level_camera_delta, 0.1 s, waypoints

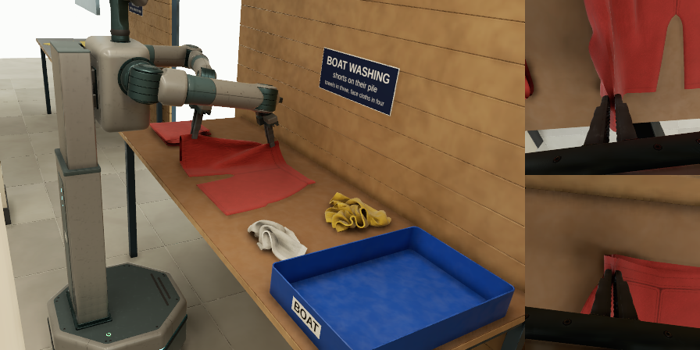R 99 731 2062, 23 95 22, 49 8 -87, 5. L -243 667 1915, -18 98 1, 48 9 -87, 10. Base. Camera 1611, 3 40 92, 100 -8 0

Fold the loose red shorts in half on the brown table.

R505490492504500502495 L517477469500500499496 B500500500
